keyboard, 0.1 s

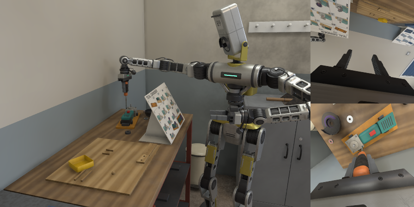R -213 375 1695, 0 100 0, -40 0 -91, 29. L 266 368 1105, -99 0 16, -16 0 -99, 60. Base. Camera 584, 0 27 96, 100 1 0

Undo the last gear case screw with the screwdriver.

R> r4 e1 x29
